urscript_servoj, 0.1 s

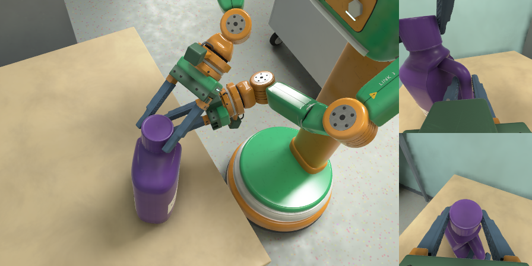R joints 102 4 -125 90 33 -49 -75, 523 45 270, 78 26 -57, 33 -94 2, 56. L joints 48 9 -102 79 147 71 -71, 489 -15 178, 96 -14 -24, -14 -99 1, 24. Torso joints 716. Camera 639 364 834, -28 -44 -85, -89 46 6
servoj([1.7836, 0.0651, -2.1848, 1.5730, 0.5829, -0.8491, -1.3040]) # right
rq_move(77) # right
servoj([0.8345, 0.1604, -1.7738, 1.3870, 2.5697, 1.2361, -1.2417]) # left
rq_move(178) # left
set_torso([0.716])

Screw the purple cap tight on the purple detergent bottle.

servoj([1.7777, 0.0156, -2.1623, 1.5524, 0.6505, -0.9309, -1.2719]) # right
rq_move(108) # right
servoj([0.8403, 0.1457, -1.7685, 1.3536, 2.5799, 1.2176, -1.2417]) # left
rq_move(255) # left
